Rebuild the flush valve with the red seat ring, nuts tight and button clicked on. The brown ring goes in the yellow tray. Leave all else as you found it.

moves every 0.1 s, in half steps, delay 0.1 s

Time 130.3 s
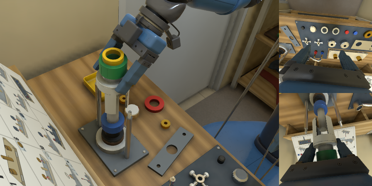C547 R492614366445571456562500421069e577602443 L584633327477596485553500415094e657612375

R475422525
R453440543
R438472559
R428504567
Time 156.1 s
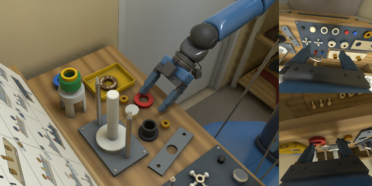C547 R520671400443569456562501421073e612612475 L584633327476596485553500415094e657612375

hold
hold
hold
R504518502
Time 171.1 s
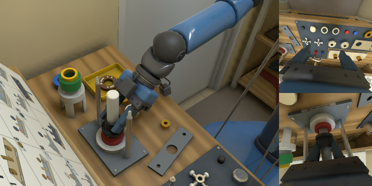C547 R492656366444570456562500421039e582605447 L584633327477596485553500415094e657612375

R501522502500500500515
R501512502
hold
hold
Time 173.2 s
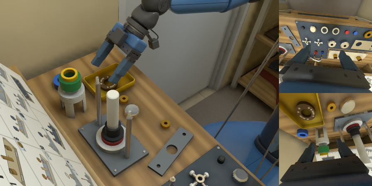C547 R484649406444571456562500421072e590610464 L584633327477596485553500415094e657612375

R431532563
R428538558
R429542548
R439542530
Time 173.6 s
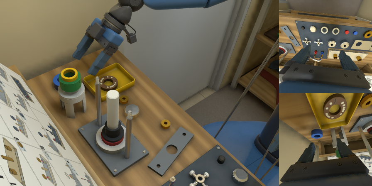C547 R468657420444570456562500421072e580608464 L584633327477596485553500415094e657612375

R452538513
R471528502
R487516494
R497508495
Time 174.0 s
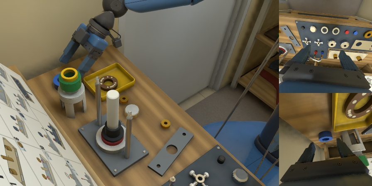C547 R459665423444571456562500421072e567603464 L583633327477596485553500415094e657612375

hold
hold
hold
R489514490
R478528483
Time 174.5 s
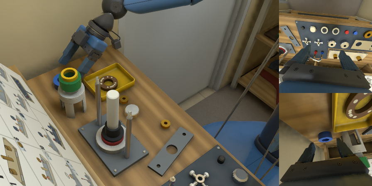C547 R458665422444571456562500421072e566602463 L584633327477596485553500415094e657612375

R475530482
R478528483
R483520484
R489514490
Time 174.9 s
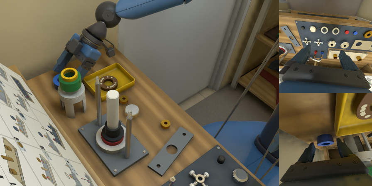C547 R453671418444571456562500421072e557596460 L583633327477596485553500415094e657612375

R495508496
hold
hold
R501500502500500500472
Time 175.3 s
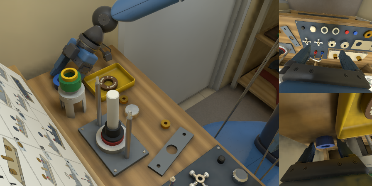C547 R452673417444571456562500421072e552593459 L584633327477596485553500415094e657612375

hold
hold
hold
hold
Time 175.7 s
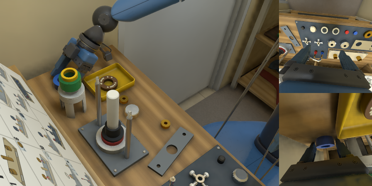C547 R452673417444571456562500421058e553593459 L584633327477596485553500415094e657612375

hold
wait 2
R500484500
R499462498
R502434496
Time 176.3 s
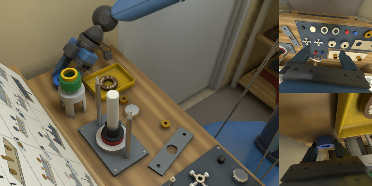C547 R452672417444571456562500421055e554594459 L583633327477596485553500415094e657612375

R506412494
R510400489
R515398482
R523400472
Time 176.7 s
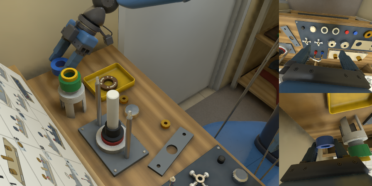C547 R453653416444571457561500421055e562600460 L584633327477596485553500415094e657612375

R527402463
R535408453
R541414445
R549426438
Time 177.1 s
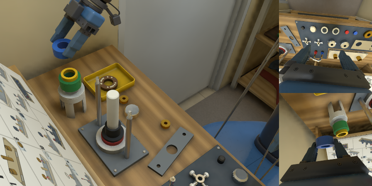C547 R459632408444571457561500421055e567602458 L584633327477596485553500415094e657612375

R554438432
R559450424
R562462420
R565476418
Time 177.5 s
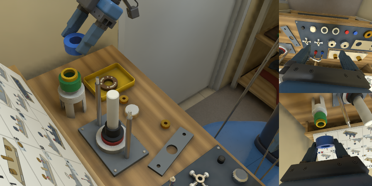C547 R471617393444571457561500421055e571602453 L584633327477596485553500415094e657612375

R567492417
R565510418
R559526424
R544540445
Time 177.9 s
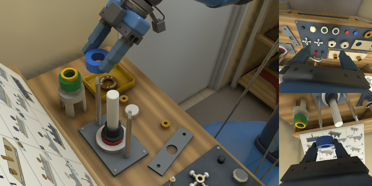C547 R485615375444571457561500421055e576603447 L584633327477596485553500415094e657612375

R525544468
R511536487
R503526498
R501520502
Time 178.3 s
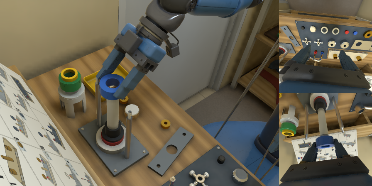C547 R492623366444571457562500421055e580604445 L584633327477596485553500415094e657612375

R500514500
R500508500
hold
hold
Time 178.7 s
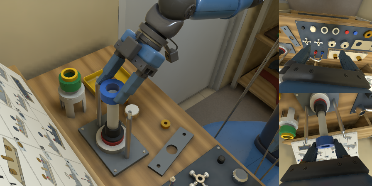C547 R492626366444571456562500421055e581604446 L584633327477596485553500415094e657612375

hold
R501518502
R501538502
R500556500
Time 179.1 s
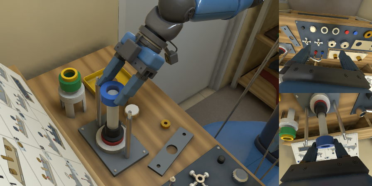C547 R492629366444571456562500421055e581604446 L584633327477596485553500415094e657612375

R500568500
R500572500
R500568500
R500554500
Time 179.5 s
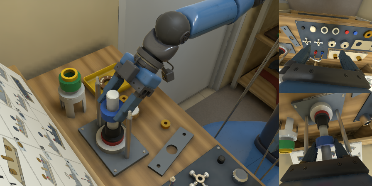C547 R492644366444571456562500421055e582605447 L584633327477596485553500415094e657612375

R501540502
R501528502
R501520502502500499515
R500512500
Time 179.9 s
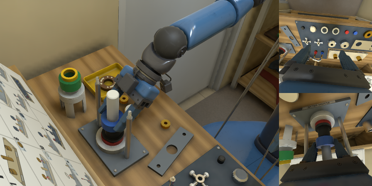C547 R492652366444571456562500421055e582605447 L584633327477596485553500415094e657612375

hold
hold
hold
hold
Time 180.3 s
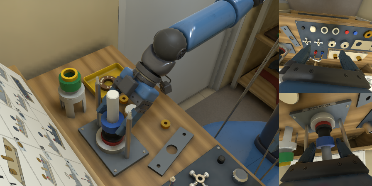C547 R492653366444571457562500421070e582605447 L584633327477596485553500415094e657612375

hold
hold
R513484511
R527466521
R537454534
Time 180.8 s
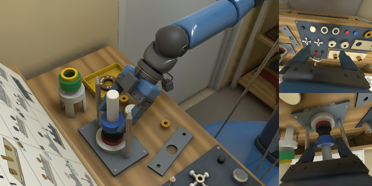C547 R494651368444571457562500421070e583606448 L583633327477596485553500415094e657612375

R534450545498500501516
R513466564
R489486582
R465504589
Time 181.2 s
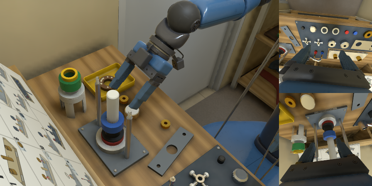C547 R499642380444571456562500421070e591609456 L584633327477596485553500415094e657612375

R449518590
R436528583
R432534572
R435534551
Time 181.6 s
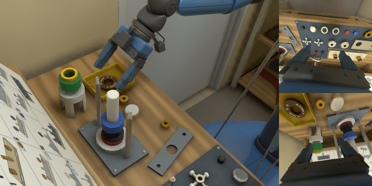C547 R487646399444571456562500421086e591610462 L584633327477596485553500415094e657612375

R442530528
R458520507
R476512496
R491504494
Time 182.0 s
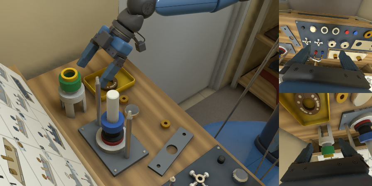C547 R476652404444571456562500421086e583608461 L583633327477596485553500415094e657612375

hold
hold
hold
R489508490
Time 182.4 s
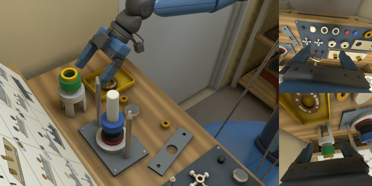C547 R475652403444571456562500421086e581608460 L584633327477596485553500415094e657612375

R477514477
R465516470
R459518467
R464516472
